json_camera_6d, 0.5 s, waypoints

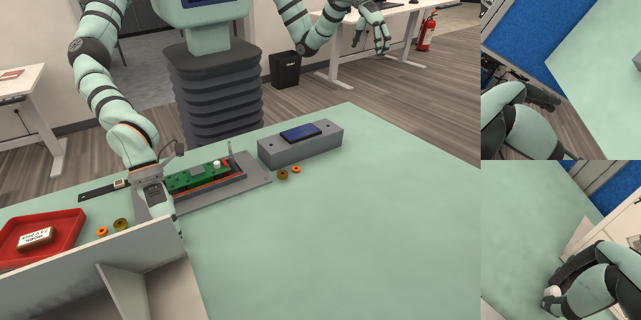R -133 146 543, 9 79 60, 40 52 -75, 12, tips 13 26 104, 18 50 106, 3 51 105. L 356 -316 763, 9 79 60, -40 -52 75, 81, tips 13 10 103, 18 -89 104, 3 -90 105. Base. Camera 1293, -9 -79 -60
{"right": {"position": [-0.133, 0.146, 0.543], "rotation": [0.913, -0.307, 0.268, 0.397, 0.524, -0.754], "gripper": 0.012, "thumb": [0.013, 0.026, 0.104], "index": [0.018, 0.050, 0.106], "middle": [0.003, 0.051, 0.105]}, "left": {"position": [0.356, -0.316, 0.763], "rotation": [-0.912, 0.308, -0.272, -0.402, -0.525, 0.750], "gripper": 0.081, "thumb": [0.013, 0.010, 0.103], "index": [0.018, -0.089, 0.104], "middle": [0.003, -0.090, 0.105]}, "base": [0.000, 0.000, 0.000]}

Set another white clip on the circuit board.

{"right": {"position": [-0.133, 0.146, 0.543], "rotation": [0.913, -0.307, 0.267, 0.397, 0.524, -0.754], "gripper": 0.000, "thumb": [0.014, 0.036, 0.101], "index": [0.017, 0.043, 0.103], "middle": [0.003, 0.048, 0.104]}, "left": {"position": [0.356, -0.316, 0.763], "rotation": [-0.912, 0.308, -0.273, -0.402, -0.526, 0.750], "gripper": 0.081, "thumb": [0.013, 0.010, 0.103], "index": [0.018, -0.089, 0.104], "middle": [0.003, -0.090, 0.105]}, "base": [0.000, 0.000, 0.000]}
